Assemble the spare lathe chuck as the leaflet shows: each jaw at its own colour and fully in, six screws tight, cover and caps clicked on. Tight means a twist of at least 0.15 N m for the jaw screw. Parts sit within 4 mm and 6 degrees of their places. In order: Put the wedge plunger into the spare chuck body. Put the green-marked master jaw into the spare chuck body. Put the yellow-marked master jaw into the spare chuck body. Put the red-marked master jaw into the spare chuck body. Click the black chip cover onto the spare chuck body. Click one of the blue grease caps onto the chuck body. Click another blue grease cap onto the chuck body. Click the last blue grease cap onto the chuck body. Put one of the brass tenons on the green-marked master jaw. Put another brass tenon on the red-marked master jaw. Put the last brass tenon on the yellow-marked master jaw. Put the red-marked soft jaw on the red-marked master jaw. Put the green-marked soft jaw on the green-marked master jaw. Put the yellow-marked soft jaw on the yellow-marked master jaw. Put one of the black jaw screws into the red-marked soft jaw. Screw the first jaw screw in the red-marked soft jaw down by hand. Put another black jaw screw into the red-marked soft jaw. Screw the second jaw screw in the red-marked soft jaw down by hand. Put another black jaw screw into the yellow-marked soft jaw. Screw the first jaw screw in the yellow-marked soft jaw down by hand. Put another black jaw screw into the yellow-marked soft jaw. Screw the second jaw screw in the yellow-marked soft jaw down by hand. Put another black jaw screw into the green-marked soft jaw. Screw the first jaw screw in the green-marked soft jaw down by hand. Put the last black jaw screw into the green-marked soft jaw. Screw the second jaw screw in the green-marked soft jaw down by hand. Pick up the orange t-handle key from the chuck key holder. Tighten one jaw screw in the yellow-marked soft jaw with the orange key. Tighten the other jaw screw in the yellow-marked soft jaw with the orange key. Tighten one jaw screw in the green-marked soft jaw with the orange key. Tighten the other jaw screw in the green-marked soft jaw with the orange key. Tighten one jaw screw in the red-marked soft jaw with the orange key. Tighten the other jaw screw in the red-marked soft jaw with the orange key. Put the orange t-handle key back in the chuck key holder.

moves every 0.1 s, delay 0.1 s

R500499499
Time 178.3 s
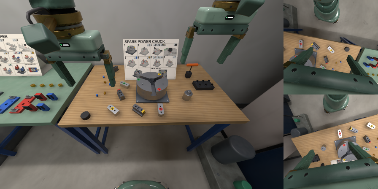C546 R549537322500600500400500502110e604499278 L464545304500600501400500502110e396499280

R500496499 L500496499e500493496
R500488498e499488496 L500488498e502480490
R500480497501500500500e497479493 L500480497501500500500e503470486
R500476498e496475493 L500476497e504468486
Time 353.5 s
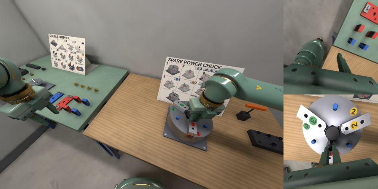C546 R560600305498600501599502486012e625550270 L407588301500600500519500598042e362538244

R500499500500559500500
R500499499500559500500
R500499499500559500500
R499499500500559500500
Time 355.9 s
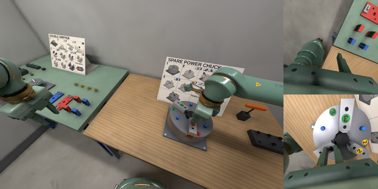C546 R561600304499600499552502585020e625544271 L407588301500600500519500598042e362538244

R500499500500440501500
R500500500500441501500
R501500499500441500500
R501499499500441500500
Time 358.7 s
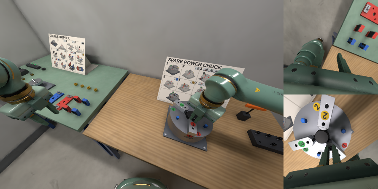C546 R561600305500600502550502414010e624554270 L407588301500600500519500598042e362538244

R500500500500556500500
R500500500500534500500
R500500500500512500500
hold
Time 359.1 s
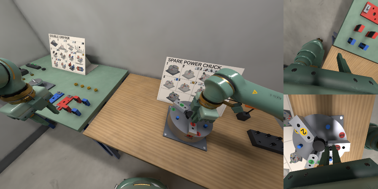C546 R561600305501600501479501402010e623558270 L407588301500600500519500598042e362538244

hold
R500500500500499500514
R500500500500499500511
hold
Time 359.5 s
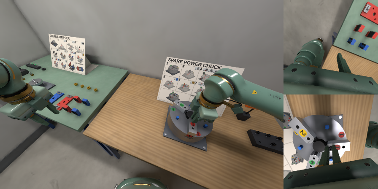C546 R561600305501600501477501403022e623558270 L407588301500600500519500598042e362538244

hold
R500497499
R500486500
R504476500500498500500
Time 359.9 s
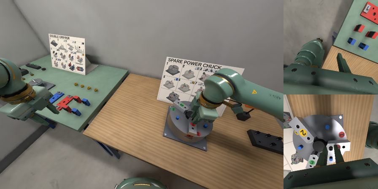C546 R561600305501600501478501403021e623558270 L407588301500600500519500598042e362538244

R520485498500488500500
R539501497500477500505
R548511496499472501500
R550513496499471500500
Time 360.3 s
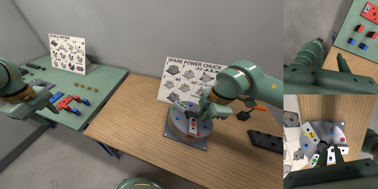C546 R569595304501600502495502400026e629552263 L407588301500600500519500598042e362538244

R549513497500470500500
R548514497500470500500
R549514496500471500500
R549514497500471499500
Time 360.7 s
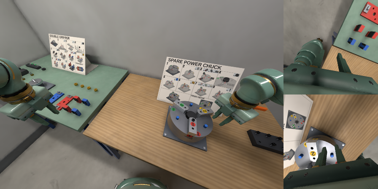C546 R591601303499600500539501408026e636546245 L407588301500600500519500598042e362538244

R549514497500470499500
R549513497500470500500
R550513496500470500500
R548514496500471499500
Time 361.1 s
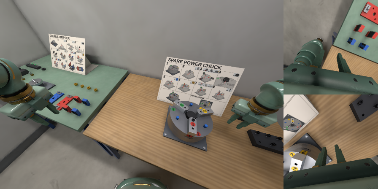C546 R613607301499600500575500434026e638541234 L407588301500600500519500598042e362538244

R548514497501470499500
R549513497501470500500
R549513497500470500500
R547513497500472499500
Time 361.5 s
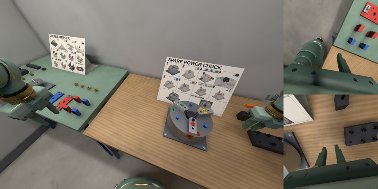C546 R634614300499600500596501473026e638539230 L407588301500600500519500598042e362538244

R541512498500476499500
R530508498500482499500
R515504499501490500500
R504501500501496500500
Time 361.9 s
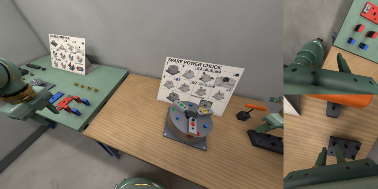C546 R651618298500600499600500509026e638540231 L407588301500600500519500598042e362538244

hold
hold
hold
hold
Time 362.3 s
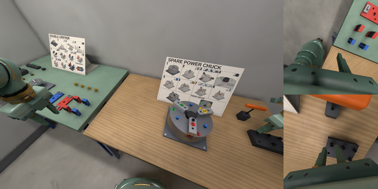C546 R652619298500600500599500512026e638541231 L407588301500600500519500598042e362538244

R499500501
hold
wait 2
R502505500
R503511500
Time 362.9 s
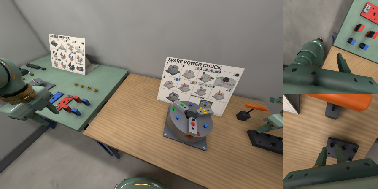C546 R652619299500600500599500512026e638541231 L407588301500600500519500598042e362538244

R502514500
R501512499500500499500
R500507499
hold
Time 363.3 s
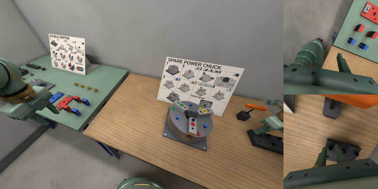C546 R653624299500600500599500512026e638542233 L407588301500600500519500598042e362538244

hold
R500499500500500500474
hold
hold
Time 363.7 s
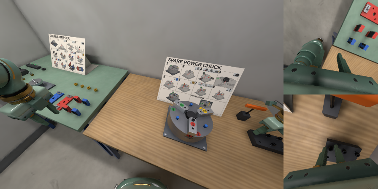C546 R653625299500600500599500512012e638543233 L407588301500600500519500598042e362538244

hold
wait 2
R500484500
R498467500500499500500
R490456499500492500500
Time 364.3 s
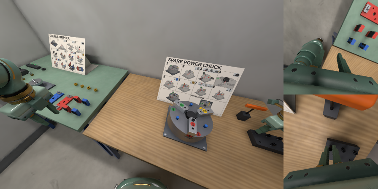C546 R653620299501600500599499512012e638542232 L407588301500600500519500598042e362538244

R480453499500483500500
R468462498499474501500
R459475498499467501500e501497493
R456486498499464501500e500501496
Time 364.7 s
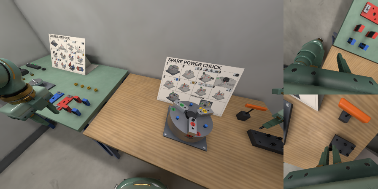C546 R643603298501600500591499541012e638536227 L407588301500600500519500598042e362538244

R455491498499463501500
R455493497500463501500
R454493497500463501500
R454492497499463501500
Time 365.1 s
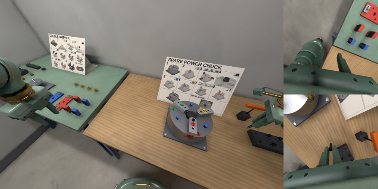C546 R623599297501600501556499583012e638536226 L407588301500600500519500598042e362538244

R455493498499463501500
R455493498500463501500
R454493498500463501500
R454493498500463501500
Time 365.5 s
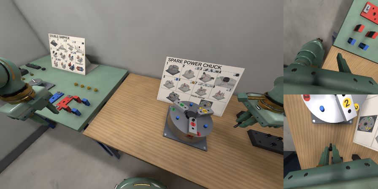C546 R604595297500600500504500600012e638539232 L407588301500600500519500598042e362538244

R455493498500463501500
R455493498500463500500
R456492498500463500500e490511537
R455492497499463500500
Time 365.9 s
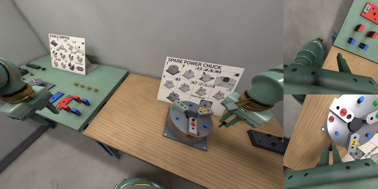C546 R584592296500600501450499587012e636545244 L407588301500600500519500598042e362538244

R455493497499464501500
R456493498500464501500
R458494498500466500500
R467498498500473500500
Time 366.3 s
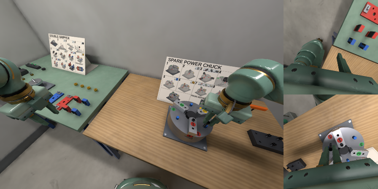C546 R565589295500600500412500547012e630548262 L407588301500600500519500598042e362538244

R479503499500483501500
R490503499500492501500
hold
hold
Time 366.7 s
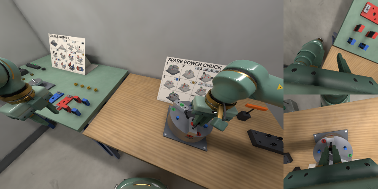C546 R557590295500600500404500527012e624549272 L407588301500600500519500598042e362538244

hold
hold
hold
R501500499
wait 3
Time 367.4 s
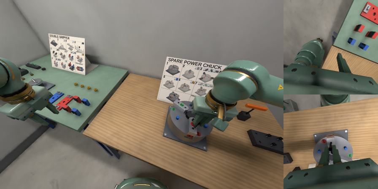C546 R557590295500600500404500527012e624549271 L407588301500600500519500598042e362538244

R500500500
R500502500
R500504500500500499500
R500504500
R499504500
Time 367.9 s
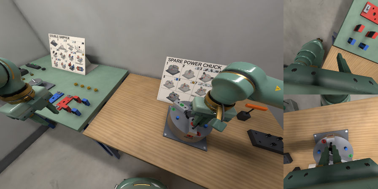C546 R557591295501600500404500527012e624550272 L407588301500600500519500598042e362538244

R499504499
R500504499
R501505499
R500505500
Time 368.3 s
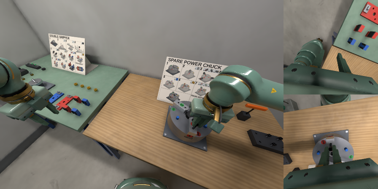C546 R557593295501600500404501527012e624551272 L407588301500600500519500598042e362538244

R500505500
R500505500
R500505499
R500504499
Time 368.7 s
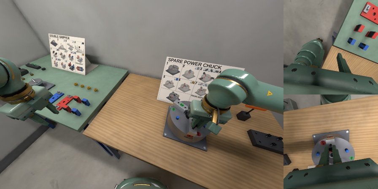C546 R557596295501600500404501527012e624552271 L407588301500600500519500598042e362538244

R500504500
R500505500
R500505500
R500504499
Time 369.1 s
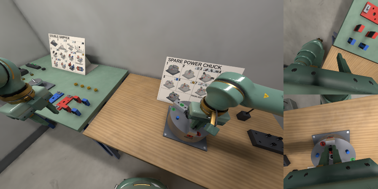C546 R557598295501600500404501527012e624553271 L407588301500600500519500598042e362538244

R500504499
R500505499
R500505500
R500503500
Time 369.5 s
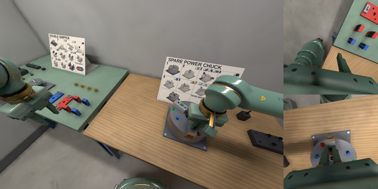C546 R557600295501600500404501527012e624554270 L407588301500600500519500598042e362538244

R500500500
hold
hold
hold
hold
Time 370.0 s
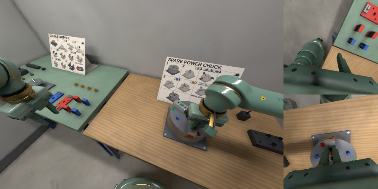C546 R557600295501600500404501527012e624554270 L407588301500600500519500598042e362538244

hold
R500500500500524500500
R500500500500549500500
R500500500500558500500
R500500500500560500500
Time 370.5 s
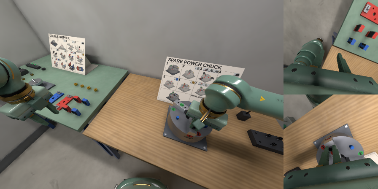C546 R557600295501600500426501568012e624556270 L407588301500600500519500598042e362538244

R500500500500560500500
R500500500500559500500
R500500499500559500500e499507498
R500500499500560500500e500501499
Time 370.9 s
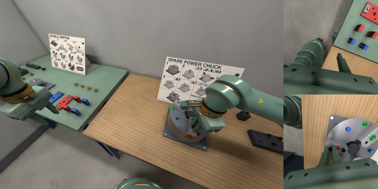C546 R557600295500600499507501600012e623561269 L407588301500600500519500598042e362538244

R500500500500559500500
R500500500500559500500e500502499
R500500500500560500500e501498499
R500500500500560500500e499498500
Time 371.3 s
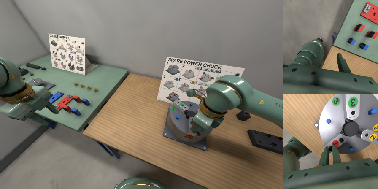C546 R557600295499600499582501557012e623562269 L407588301500600500519500598042e362538244

R500500500500560500500e500501499
R500500500500559500500e499502500
R500500500500559500500e498500501
R500500500500559500500e499498501
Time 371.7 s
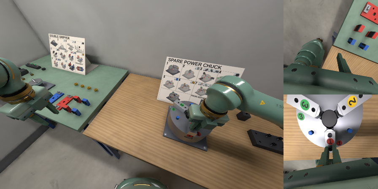C546 R557600294499600500596501471012e623562268 L407588301500600500519500598042e362538244

R500500500500559500500e500498501
R500500500500560500500e500499501
R500500500500560500500e499499501
R500500500500559500500e499501501
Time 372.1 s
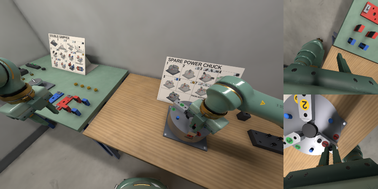C546 R557600294500600501537501407012e623562269 L407588301500600500519500598042e362538244

R500500500500559500500e499501501
R500500500500555500500
R500500500500534500500
hold
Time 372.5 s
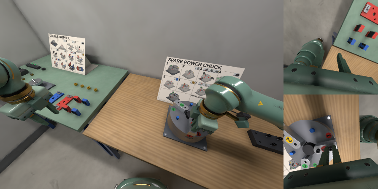C546 R557600295500600501457501410012e622563269 L407588301500600500519500598042e362538244

R500500499500502500500
hold
hold
R500500499500475500515
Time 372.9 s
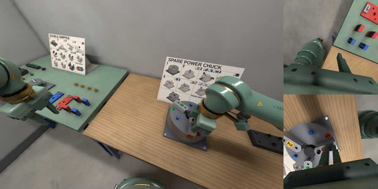C546 R557600295500600501453501412012e622563269 L407588301500600500519500598042e362538244

R500500499500450500508
R500499500500441500500
R500499500500441500500
R500499500500441500500
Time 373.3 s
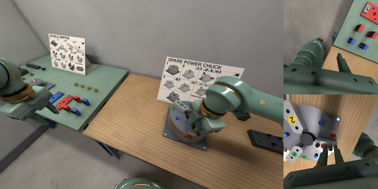C546 R557600295500600501521501402020e623559269 L407588301500600500519500598042e362538244

R501499500500441500500
R501500500500441500500
R500500499500441501500
R500499499500441501500
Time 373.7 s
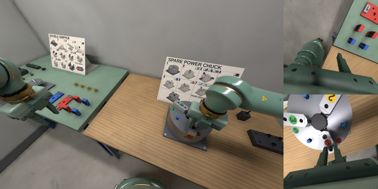C546 R557600295499600500589501455020e625553270 L407588301500600500519500598042e362538244

R500499500500440500500
R500499500500441500500
R500499500500441500500
R501499499500440500500
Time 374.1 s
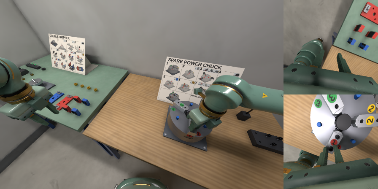C546 R557600295499600499591501542020e625549270 L407588301500600500519500598042e362538244

R501500499500441500500
R500500500500441501500
R500499500500441501500
R501499500500441500500
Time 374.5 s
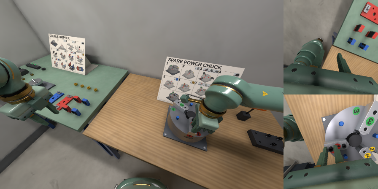C546 R557600295500600499524501597020e625545271 L407588301500600500519500598042e362538244

R500499500500440500500
R500499500500440500500
R500500500500441500500
R500500500500441500500
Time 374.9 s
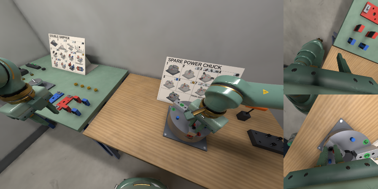C546 R557600295501600500439501579020e625540271 L407588301500600500519500598042e362538244

R500499500500449501480
R500499499500490500500
R501500499500535500500
R500500499500555500500
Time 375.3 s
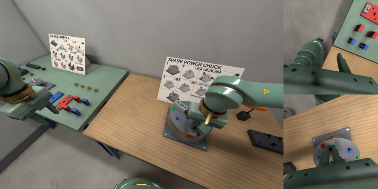C546 R557600295501600500413501550011e625538272 L407588301500600500519500598042e362538244

R500500499499560500500
R500500499499560500500e499507500
R500500500500559500500
R500500500500559499500
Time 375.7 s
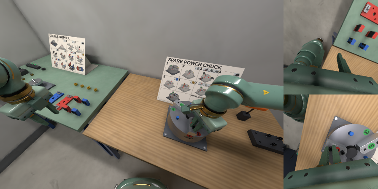C546 R557600295500600499474501597011e625542271 L407588301500600500519500598042e362538244

R500500500500559500500
R500500500500559500500
R500500500500559500500
R500500500500559500500
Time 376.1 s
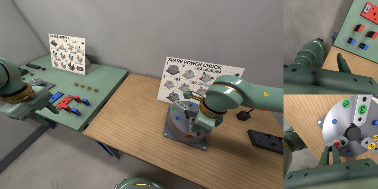C546 R557600295500600499568501573011e625546270 L407588301500600500519500598042e362538244

R500500500500559500500
R500500501500560500500
R500500501500559500500
R500500500500559500500
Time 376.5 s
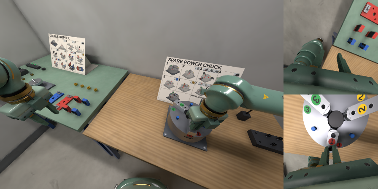C546 R557600295499600500600501493011e625551270 L407588301500600500519500598042e362538244

R500500500500560500500
R500500500500559500500
R500500500500559500500
R500500500500560500500
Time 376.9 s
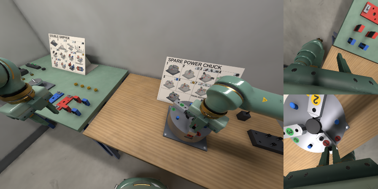C546 R557600295499600501557501418011e625556269 L407588301500600500519500598042e362538244

R501500500500560500500
R501500499500559500500
R500500499500555500500
R500500499499535500500
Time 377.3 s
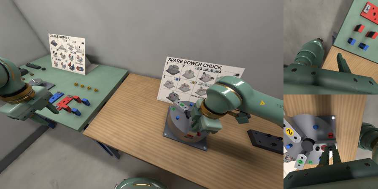C546 R557600295500600501472501404011e623561269 L407588301500600500519500598042e362538244

hold
R500500499500502500500
R500500499500500500500
hold
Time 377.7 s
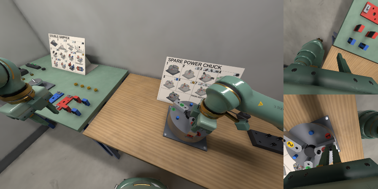C546 R557600295500600501453501412011e622563269 L407588301500600500519500598042e362538244

R500500499500496500515
R500500499500475500509
R500499500500452500500
R500499500500443500500
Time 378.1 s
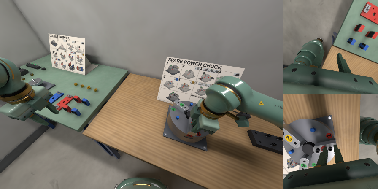C546 R557600295500600501468501405020e623562269 L407588301500600500519500598042e362538244

R500499500500442500500
R500499499500441500500
R500499499500440500500
R500499500500440501500
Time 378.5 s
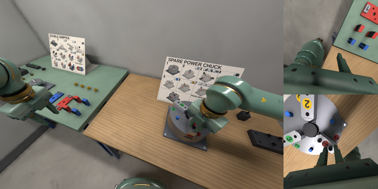C546 R557600295500600501561501421020e624556269 L407588301500600500519500598042e362538244

R500500500500441501500
R500500500500440500500
R500499500500441500500
R500499499500441500500
